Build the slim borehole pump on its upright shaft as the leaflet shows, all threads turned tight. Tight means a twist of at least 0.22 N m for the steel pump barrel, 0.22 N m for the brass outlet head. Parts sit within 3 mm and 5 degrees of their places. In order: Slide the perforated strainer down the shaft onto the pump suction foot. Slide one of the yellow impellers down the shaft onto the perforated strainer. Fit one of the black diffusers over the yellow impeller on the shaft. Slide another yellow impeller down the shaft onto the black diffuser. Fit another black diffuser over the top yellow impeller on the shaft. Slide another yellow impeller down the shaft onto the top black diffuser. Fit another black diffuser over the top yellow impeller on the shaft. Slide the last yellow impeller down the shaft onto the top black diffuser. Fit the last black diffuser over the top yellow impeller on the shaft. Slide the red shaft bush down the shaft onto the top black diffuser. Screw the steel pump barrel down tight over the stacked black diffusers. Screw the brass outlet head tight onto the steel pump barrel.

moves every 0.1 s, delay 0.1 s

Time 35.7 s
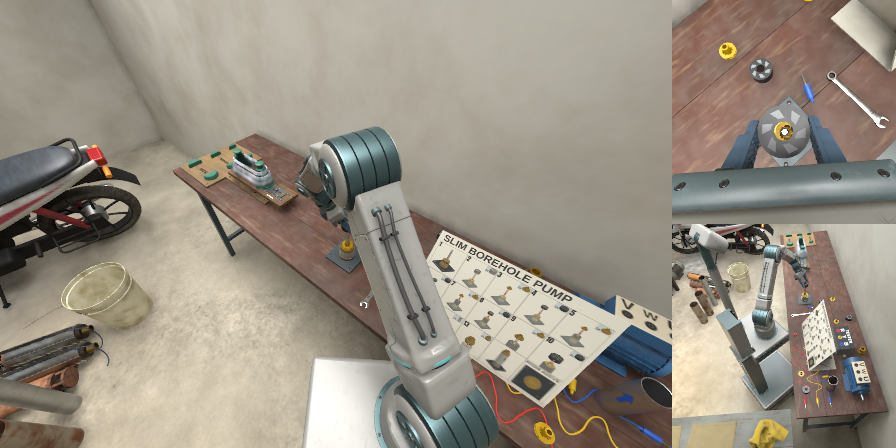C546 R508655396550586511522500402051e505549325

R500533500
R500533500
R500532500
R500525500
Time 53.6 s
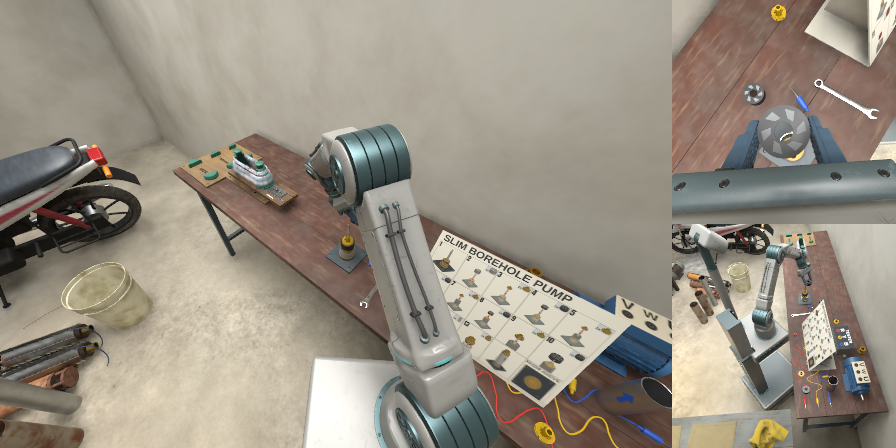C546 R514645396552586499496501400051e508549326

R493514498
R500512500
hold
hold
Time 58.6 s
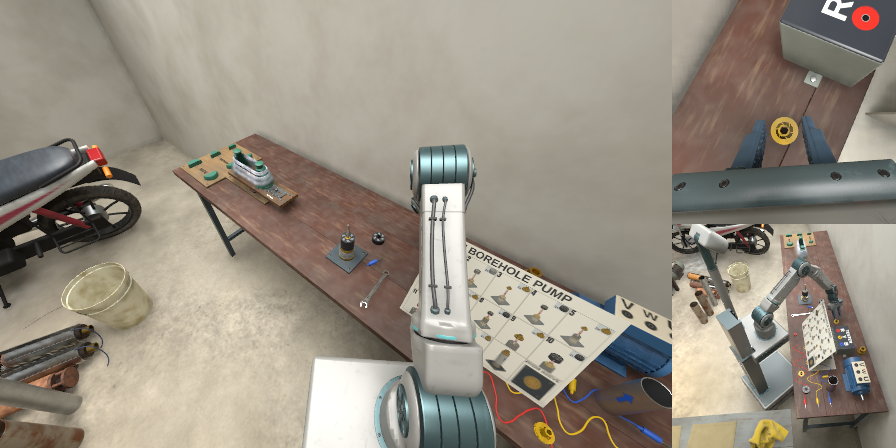C546 R597682393550586491483500401038e544566345

hold
R500499500
hold
hold
R500511501
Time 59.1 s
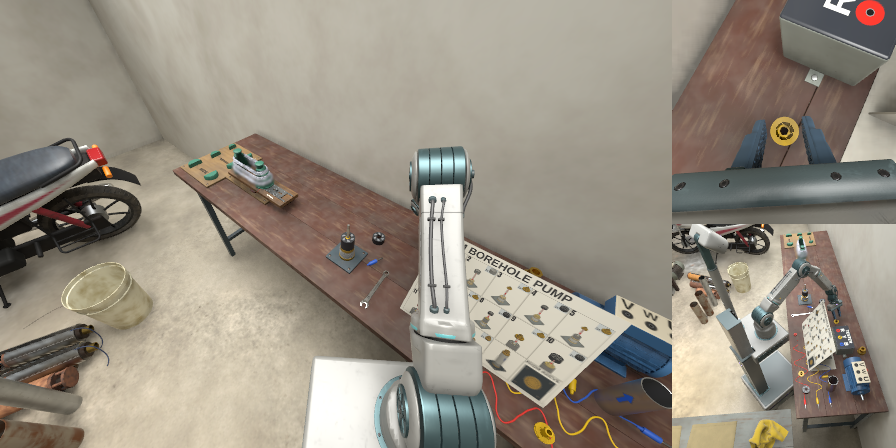C546 R597683394551586492483500401038e544566345

R500522502
R501526501
R501521501
R500515500
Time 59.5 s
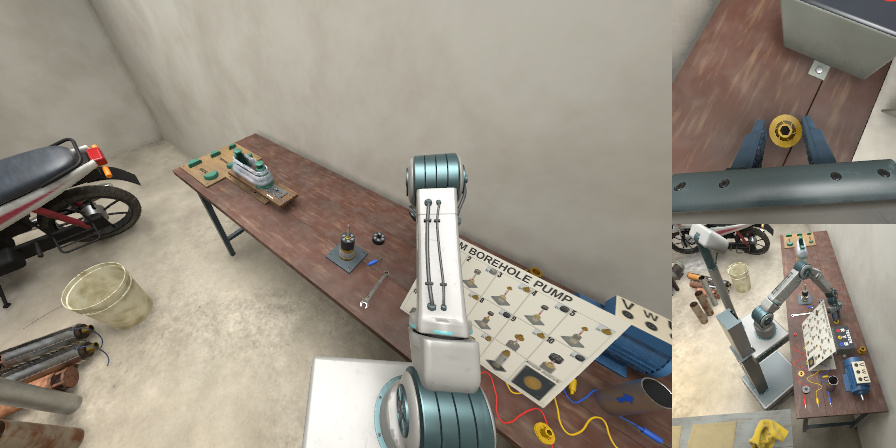C546 R598691394551586491483500401038e544571348

R500510500
hold
hold
R500500500500500500462
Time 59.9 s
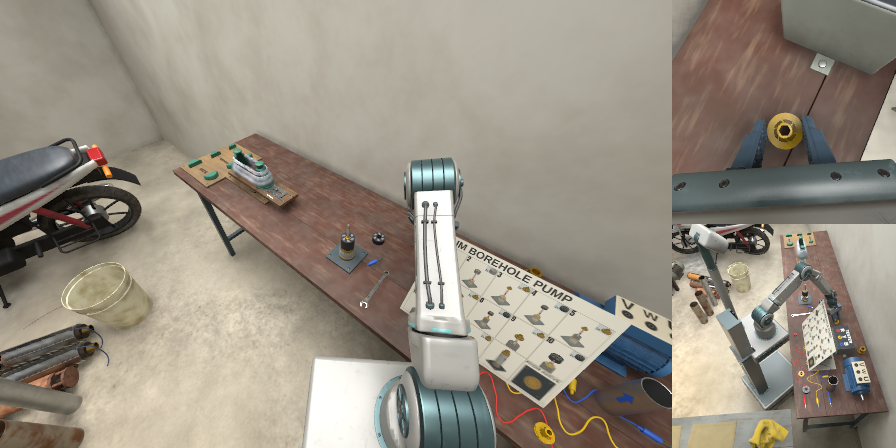C546 R598694394551586492483500401038e544575350

hold
hold
hold
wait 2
R500487499
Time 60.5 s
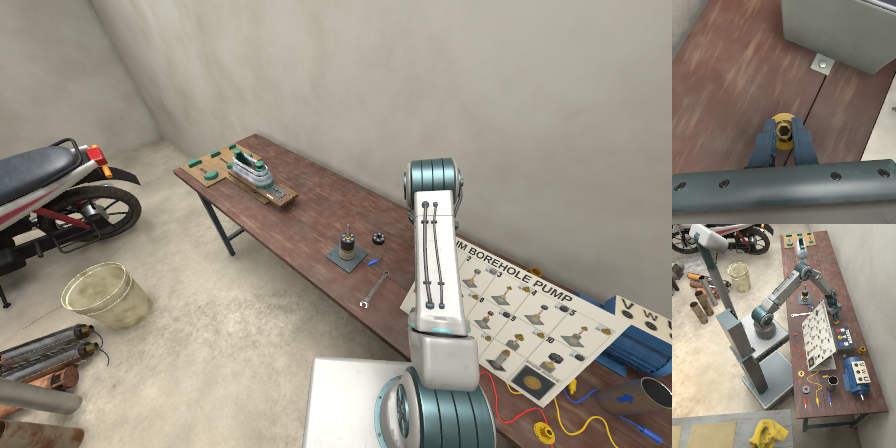C546 R598694394551586492483500401016e544575350

R497473499
R484464500500502500500
R469465500500504500500
R457469501499506500500
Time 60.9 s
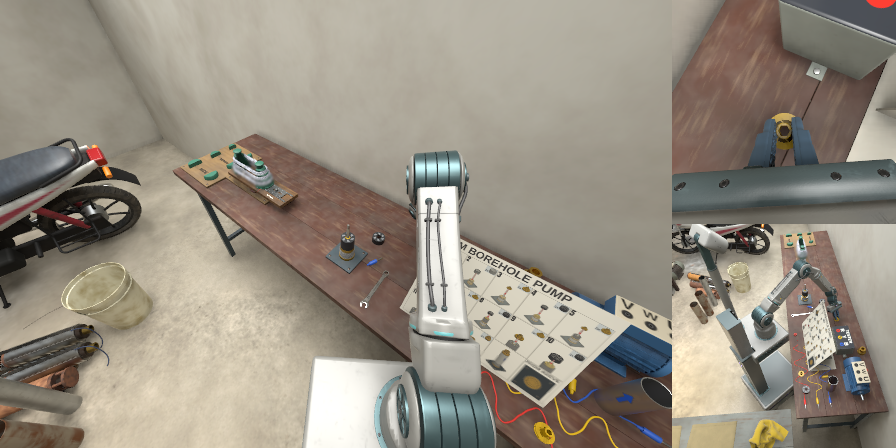C546 R595686394550586491482501402016e543568346

R452472500499507500500
R450475500500507500500
R449475500500507500500
R448475501500508500500e474490491
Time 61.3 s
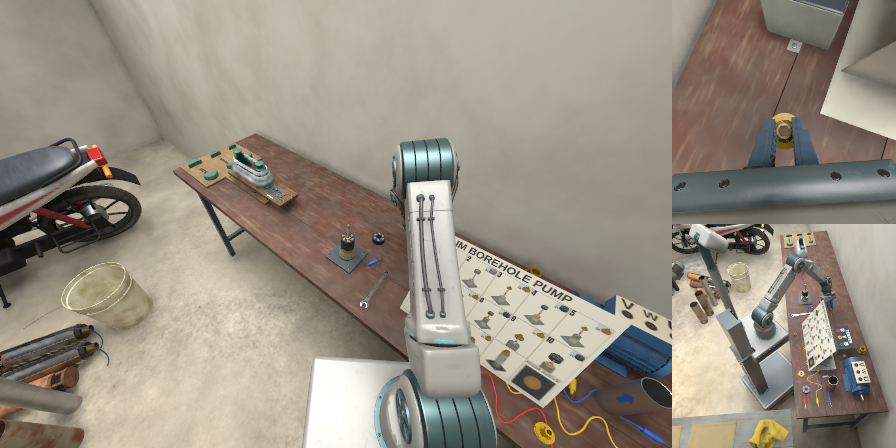C546 R576674394549586487474500404016e533560341

R449475501499508500500
R449475500499508500500
R449476500500508500500
R449476500500508500500
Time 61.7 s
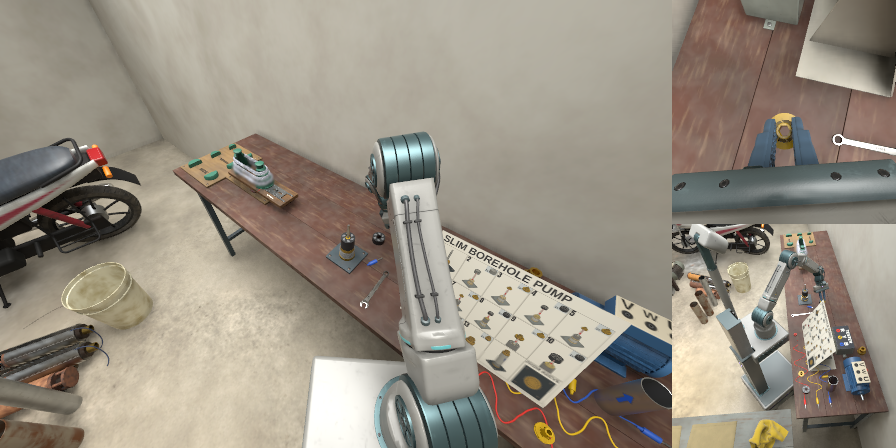C546 R555663394548586481463500407016e524556338

R448478501500508500500
R447479501500509500500
R447479500500509500500
R449477500500508500500
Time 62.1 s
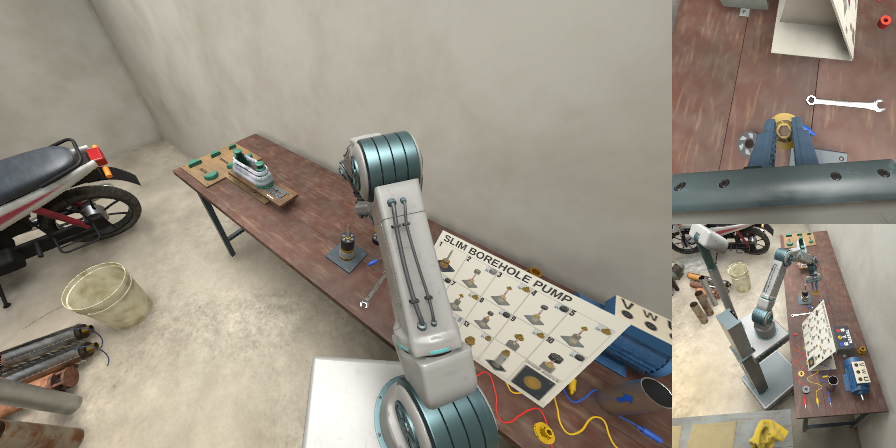C546 R533654394545586476452501412016e516555335

R452477500500507500500
R458483500499506500500
R466491500499505500500
R480504501
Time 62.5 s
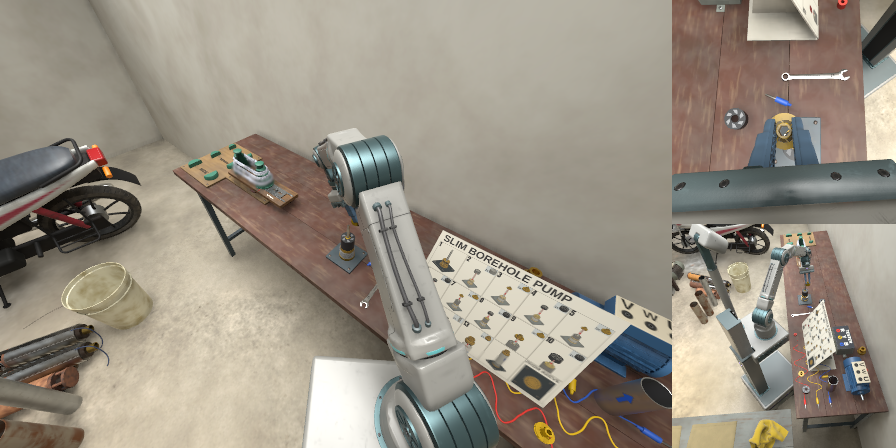C546 R513645394543586471444500417016e509557334

R493513500
R500512500
hold
hold
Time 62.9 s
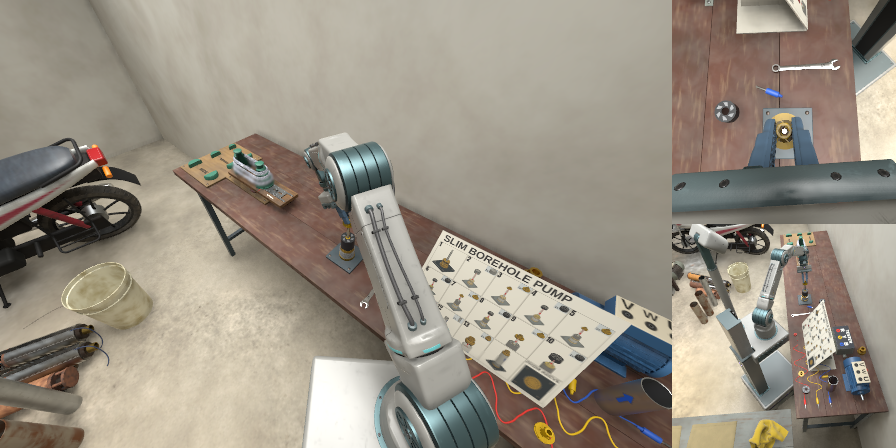C546 R508648394542585470441500419016e506560335

hold
R501504500
R501508500
R501511500
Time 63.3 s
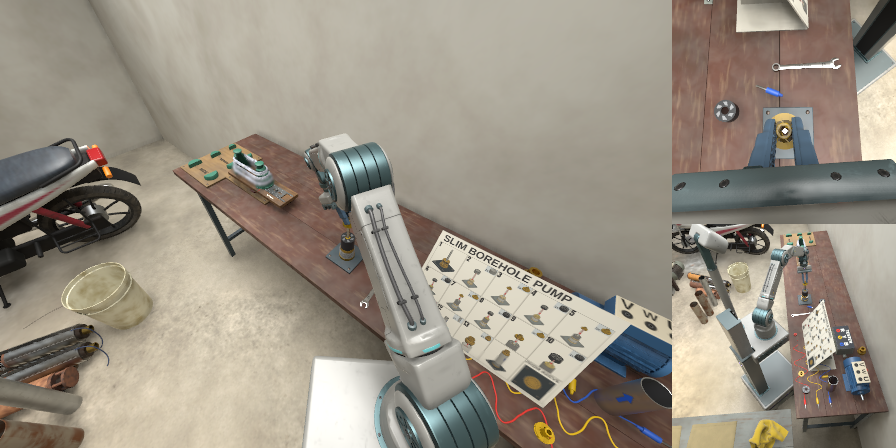C546 R508650394542586470442500419016e506561336

R500512500
R500514500
R500521500
R500529500
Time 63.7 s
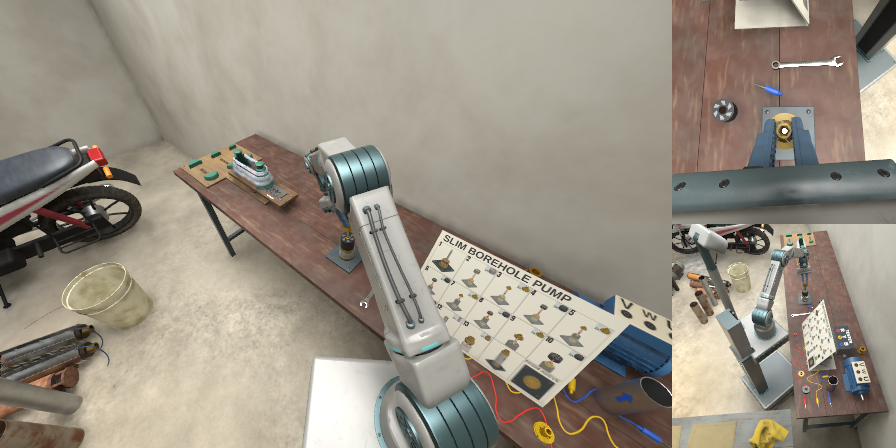C546 R508653395542585470441500419016e506562337

R501535500
R500535500
R500532500
R500526500
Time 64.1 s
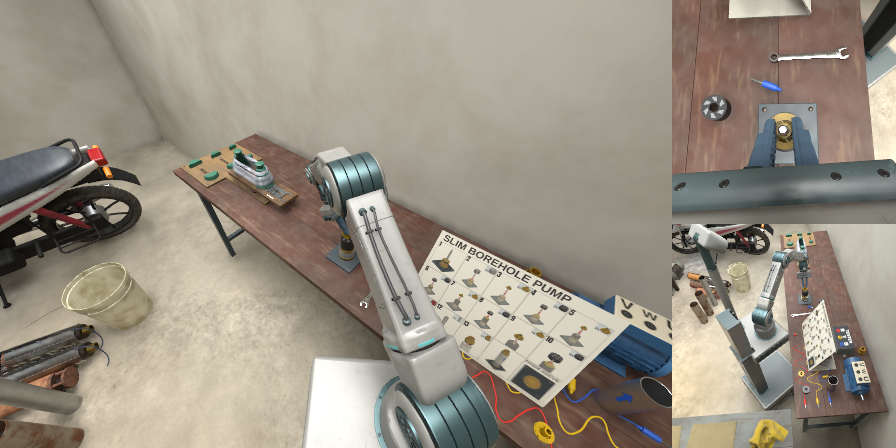C546 R508663395543585469441500419016e505567340

R500521500
R500516500
R500515500
hold
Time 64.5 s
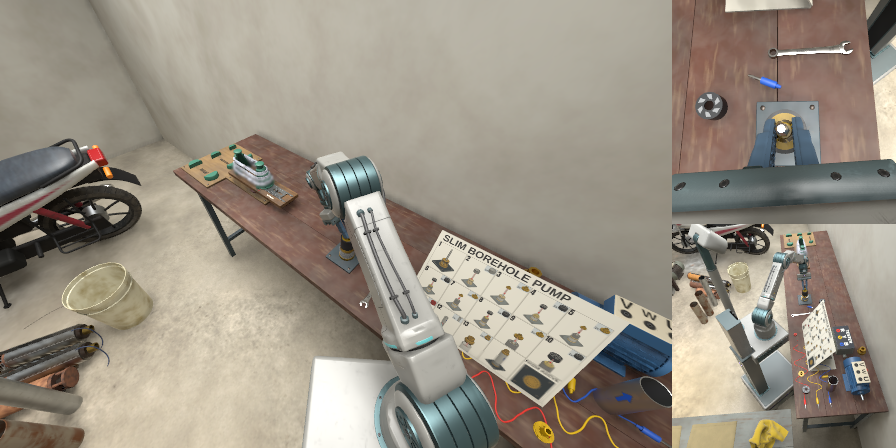C546 R508666395543585470441500419016e504570342

R500514500
R500509500
R500505500
R500504500
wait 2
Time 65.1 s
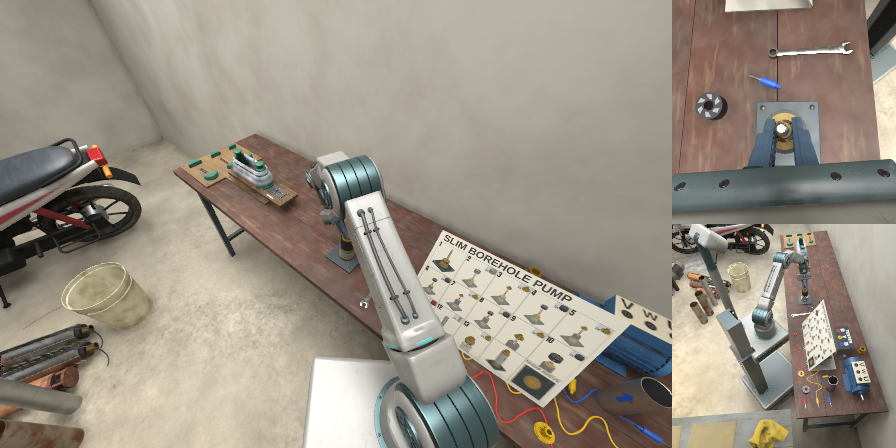C546 R508666395543585470441500419016e504569341

R500502500
R500501500501500501515
hold
R500501500
hold
R499499500
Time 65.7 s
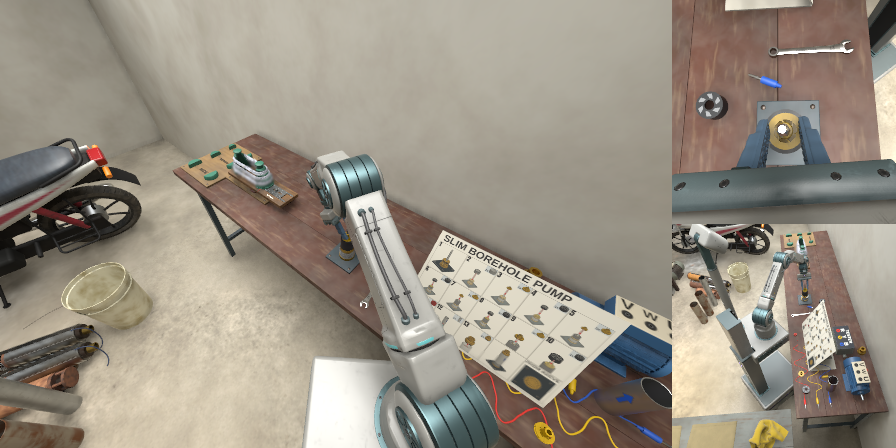C546 R508666395542586470441501419031e504569340

R495490503
R490479508
R485468514
R486467518500501500500
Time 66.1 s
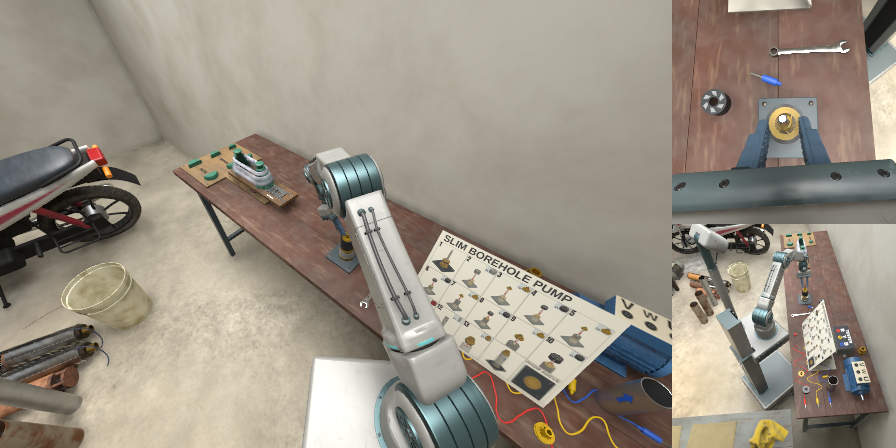C546 R506661397542586470441500419031e504568340

R503488521499503500500
R524515522499505500500
R539529520500506500500
R544529516500506500500
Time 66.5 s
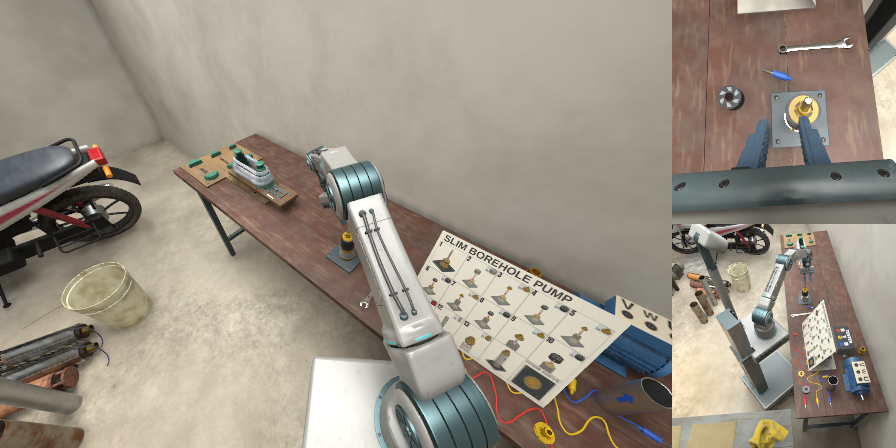C546 R509659405540586467438500422031e506574344

R544527512500505500500
R544528512501505500539
R544527512501505500500
R543525511500505500500
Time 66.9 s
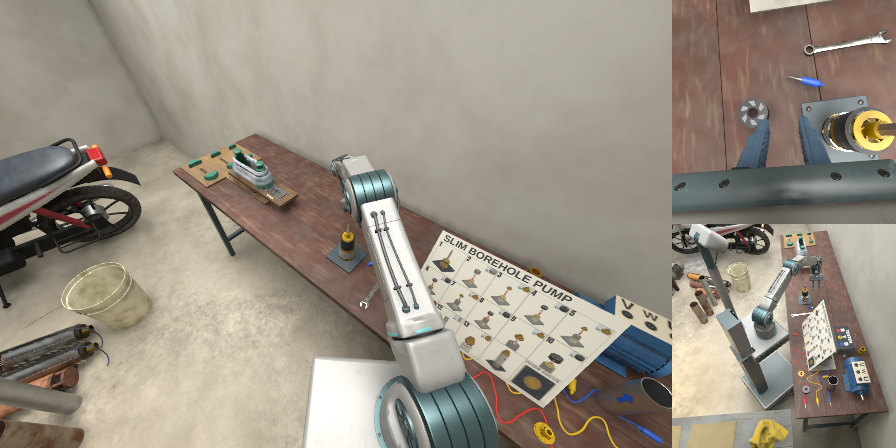C546 R527670411538586465432500427045e515583351

R536525509500504500500
R528524507500503500500
R515521504500502500500
R507518502
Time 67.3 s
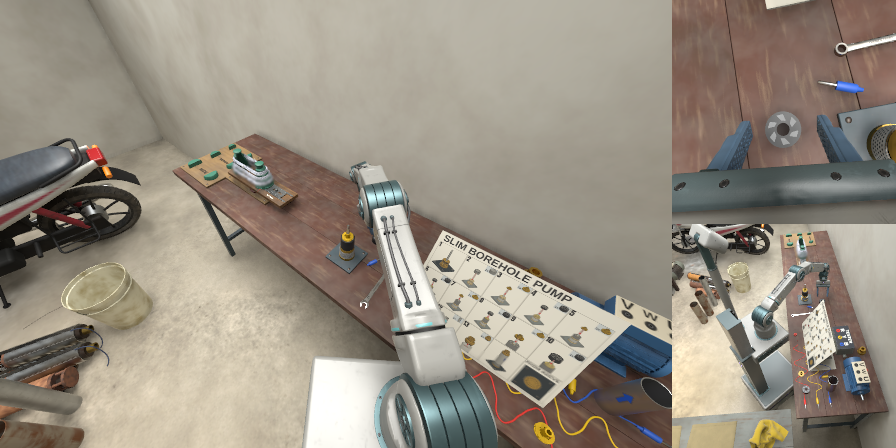C546 R541680414535586462428500431070e523593355

R501511501
hold
hold
hold
R499512499
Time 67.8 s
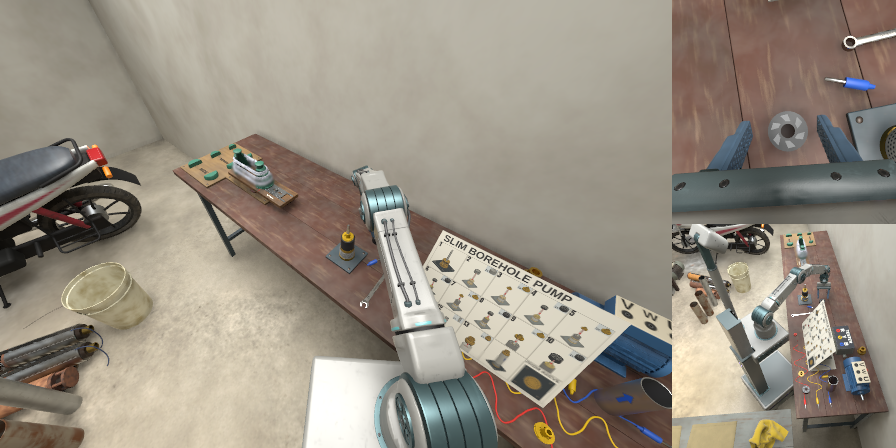C546 R542684415535586462427500431070e525598356

R498524498
R499528498
R499522499
R500515499
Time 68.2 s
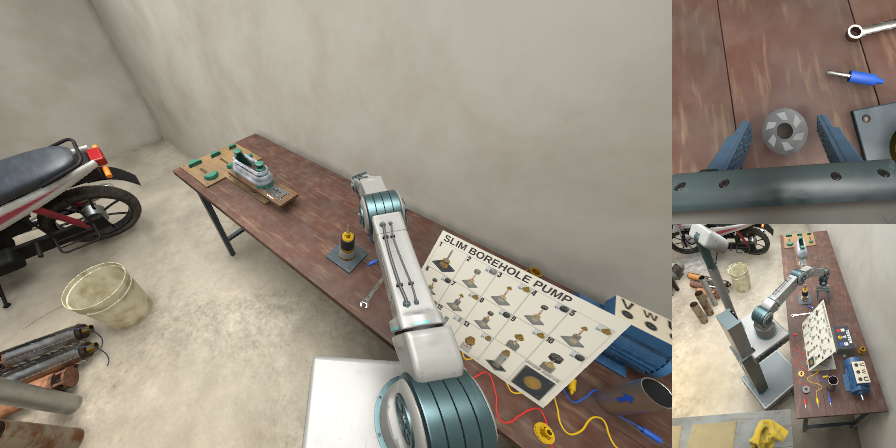C546 R541691414535586462427500431070e524602357

R500509500
hold
R500501500
hold
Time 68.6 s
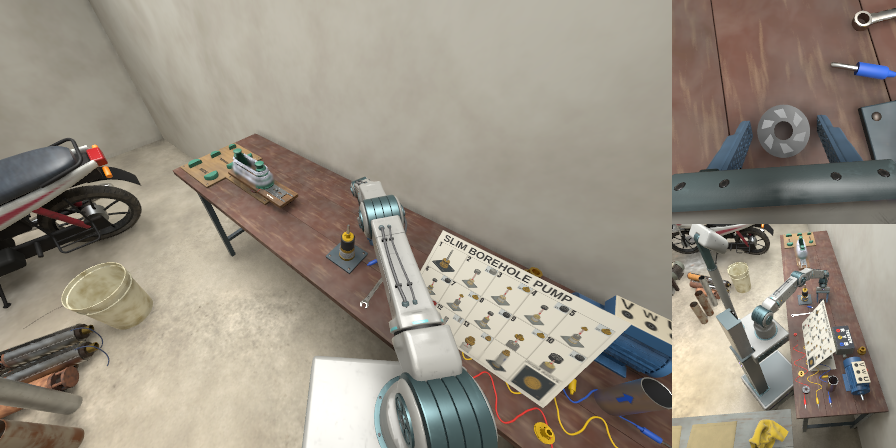C546 R541696414535586462427500431070e524606357

R500500500501500500475
hold
R500500500500500500500
hold
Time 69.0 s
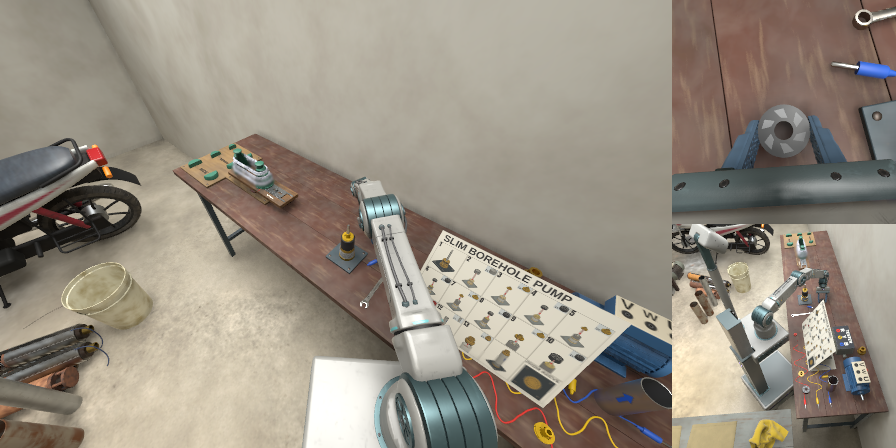C546 R541696414535586463427500431051e524605357

hold
R500500500500500500492
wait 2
R500488500
R499475499
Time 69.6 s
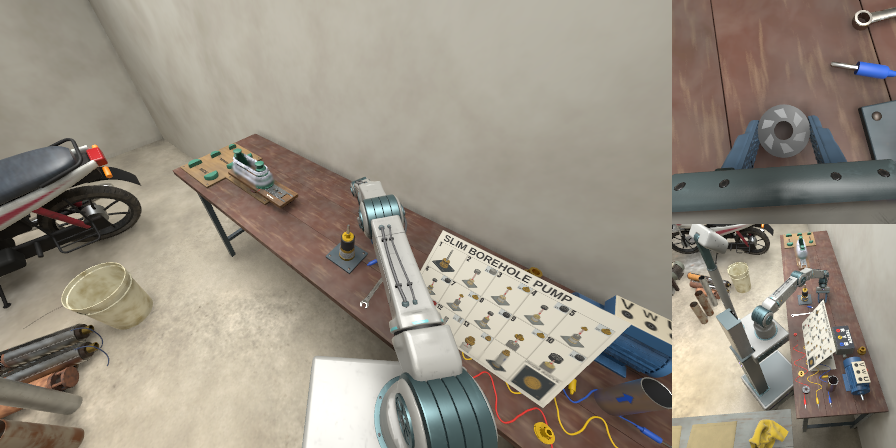C546 R541696414535586463427500431051e524606357

R493462495e491465492
R486457489
R478455485
R474457482
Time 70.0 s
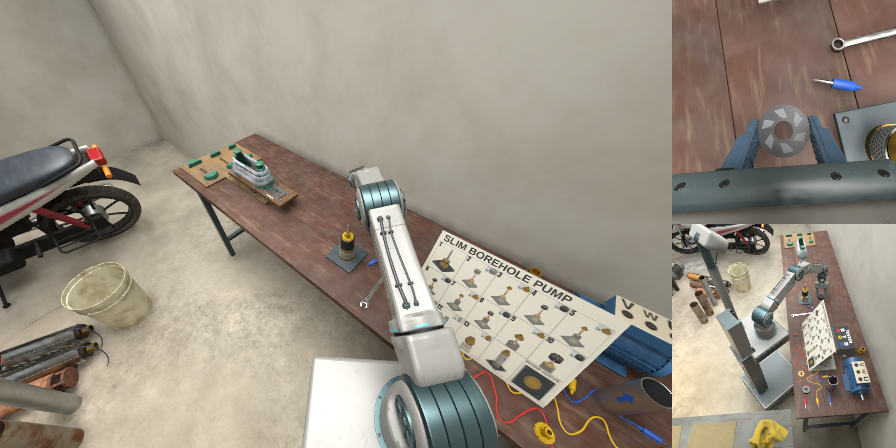C546 R538680411535586463427500431051e521593355

R472458481
R472458481
R472457480
R472458481
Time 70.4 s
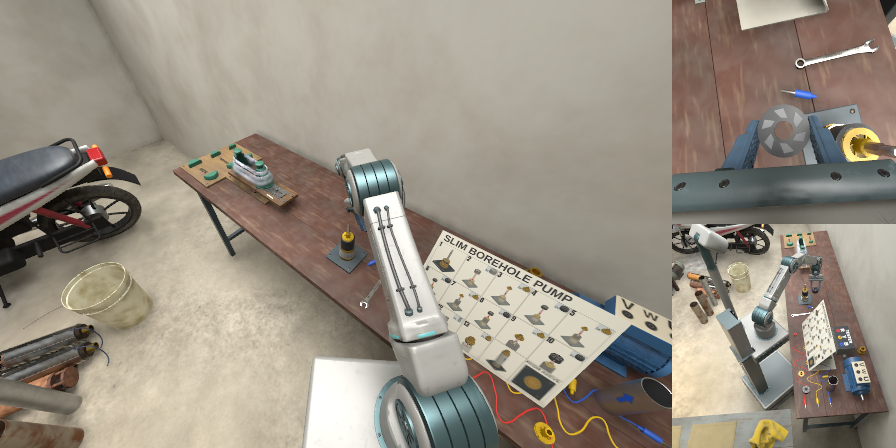C546 R526663403535586463427500431051e515575348

R469461482
R468466483
R470475486500501500500
R475487490500502500500
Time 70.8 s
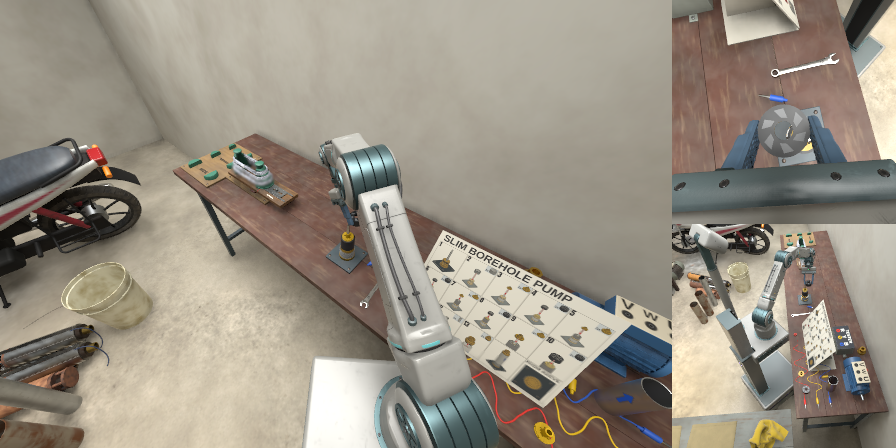C546 R513647396535586463427500431051e511563339

R486502495
R495512499
R500511500
hold
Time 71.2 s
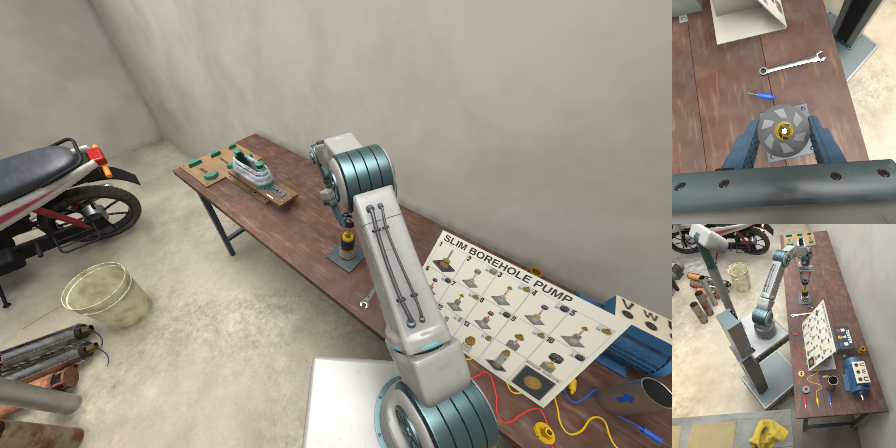C546 R508648394535586462426500433051e508562338

hold
hold
R500506500
R500514500
R500527500
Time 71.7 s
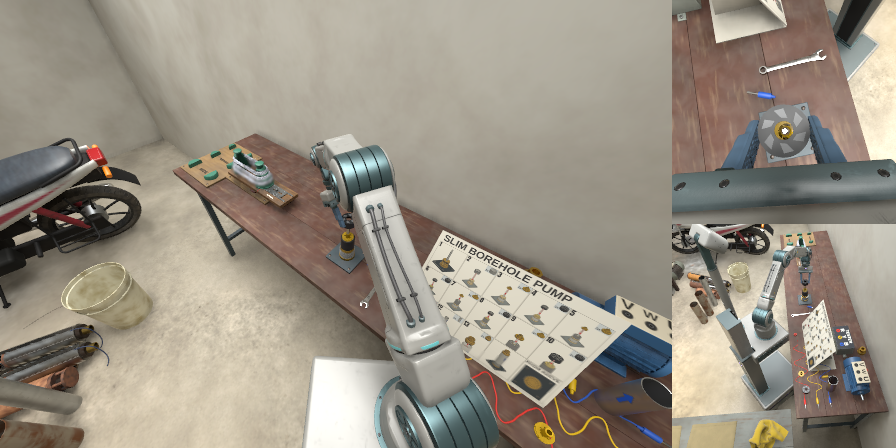C546 R508650394535586462426500433051e508563338

R500534501
R501530500
R500519501
R500513500
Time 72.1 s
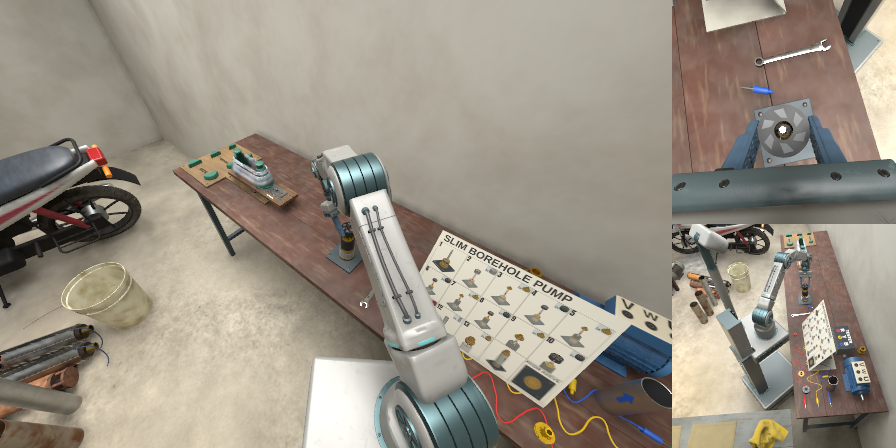C546 R508661394535586462426500433051e507569341

R500512500
R500511500
R500509500
R500505500
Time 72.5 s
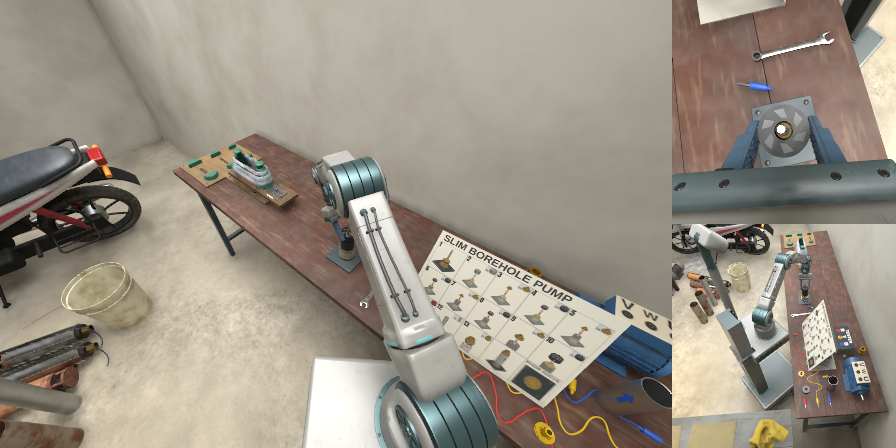C546 R508667394535586462426500433051e506572343

hold
hold
R500501500
R500500500500500500516
hold
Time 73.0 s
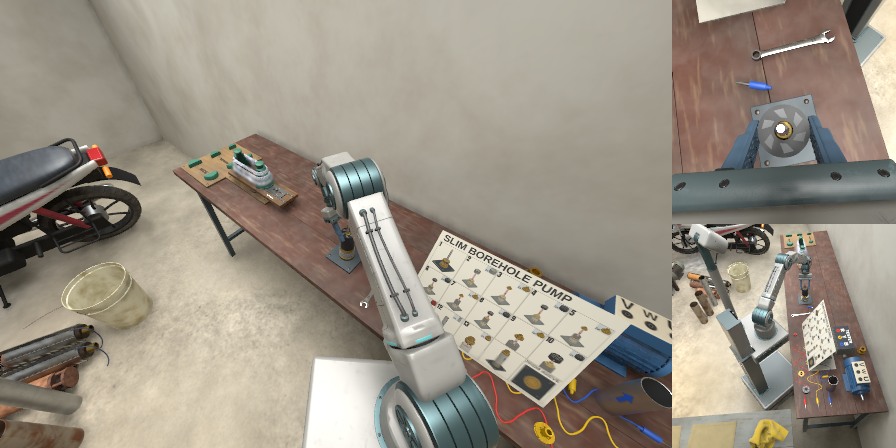C546 R508667394535586462426500433051e506572343

hold
hold
R500498501
R496488505
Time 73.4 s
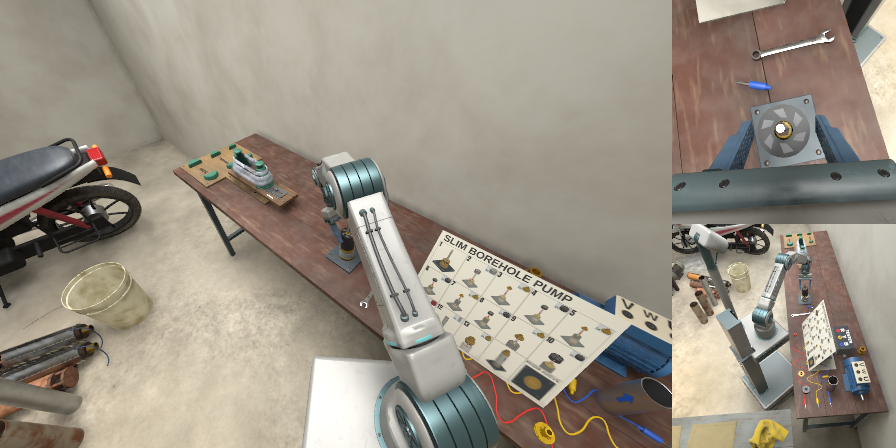C546 R508667394535586462426500433067e506572343

R492477509
R491467509
R495466504500501500500
R511480487500504500500
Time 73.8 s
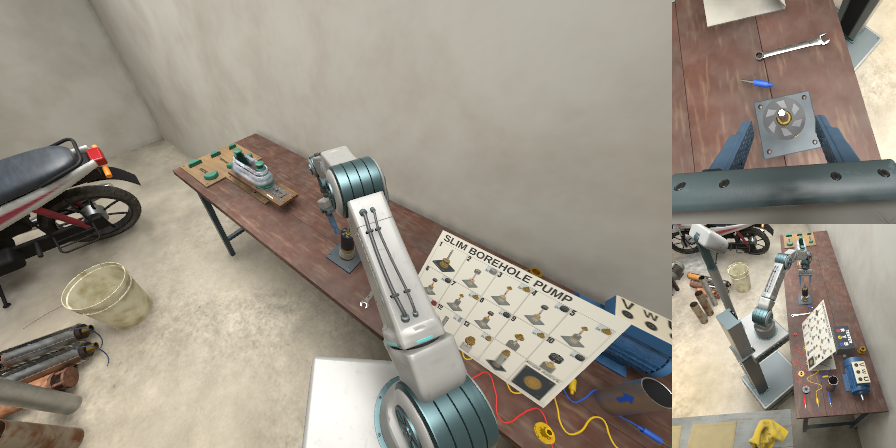C546 R505657397535586462426500433067e506571342

R528498469500506500500
R538508458500506500500
R538509457500506500500e513469481
R536508457499506500500e512473483
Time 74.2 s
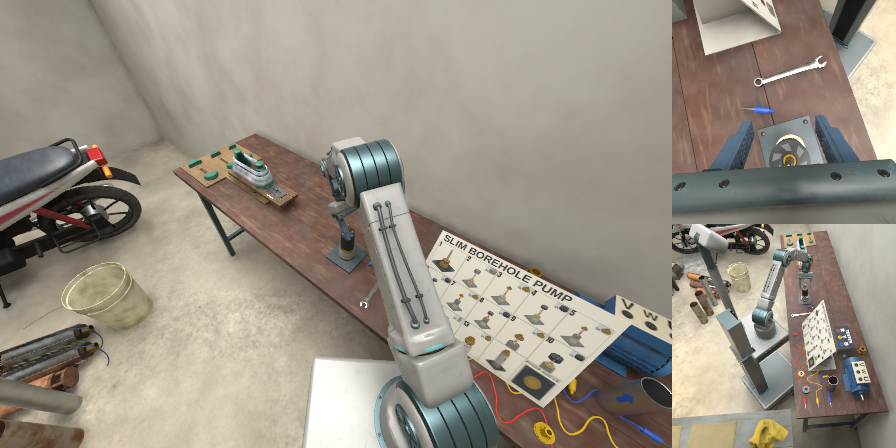C546 R516656385532586460421500438067e510560337

R537507457499507500471e514476484
R537506457500507500500
R538506457500507500500
R537505458500507500500
